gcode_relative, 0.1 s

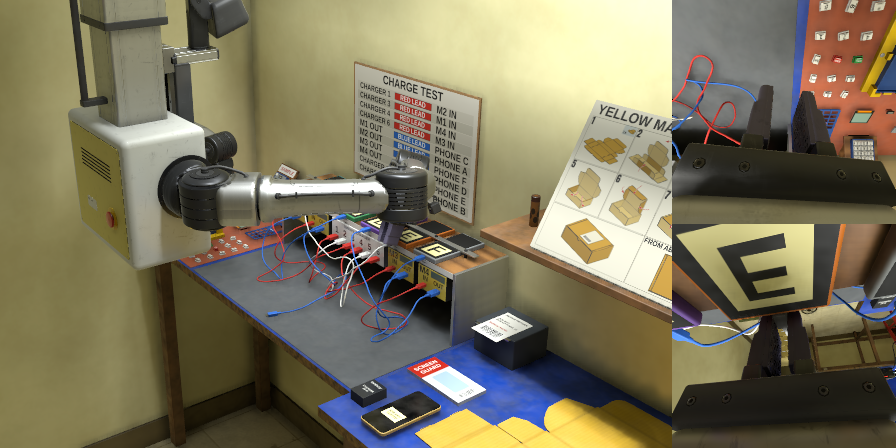R 507 -216 1024, -36 -1 -93, 1 -100 0, 11. L 330 267 981, 0 0 -100, 17 98 0, 23. Camera -679 -1662 1854, 54 75 -39, 81 -58 0

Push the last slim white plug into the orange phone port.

T1 G91 G1 X1.4 Y0.2 Z0.1 A0.0 B0.0 C0.0 S0.0
T2 G91 G1 X0.0 Y0.1 Z0.0
